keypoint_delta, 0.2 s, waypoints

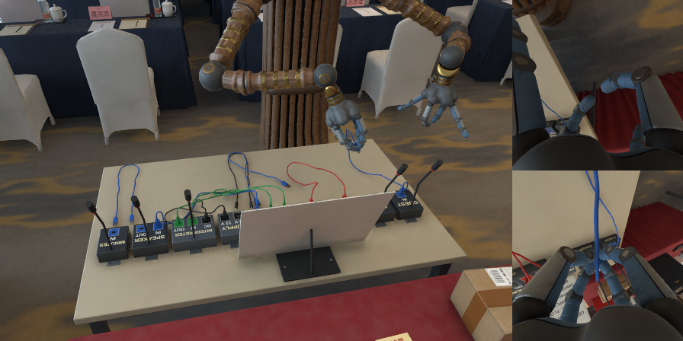R 369 783 1208, 46 85 -25, 64 -51 -58, 6, tips 0 -13 177, 15 0 178, 1 12 177, -13 0 177. L 716 803 1401, -1 100 0, 75 1 66, 24, tips 0 22 162, 143 0 160, 0 -22 162, -144 0 160. Base. Camera 965, 0 60 80, 100 0 0

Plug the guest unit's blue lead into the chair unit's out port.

R523496487480507496471516499t502526482i459500467m499463470r535499474 L499500501505500502498500496t500499500i504500496m500500500r497500497 B500500500
